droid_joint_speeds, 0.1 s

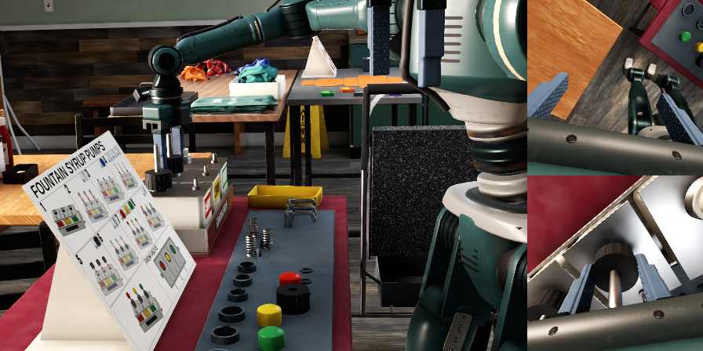R joints 84 75 -99 73 93 -75 43, 439 -551 147, 0 0 -100, -70 -71 0, 50. L joints -4 113 26 120 121 -96 38, 321 340 409, 0 0 -100, 0 -100 0, 110. Torso joints 479. Base. Camera 679 1116 499, -25 -94 -23, -96 26 -3

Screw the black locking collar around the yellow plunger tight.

[-0.04, 0.04, 0.05, 0.08, -0.08, 0.03, 2.15, 0.60, 0.00, 0.01, 0.01, 0.00, 0.01, 0.00, 0.00, 0.00, -0.002, 0.000, 0.000, 0.00]
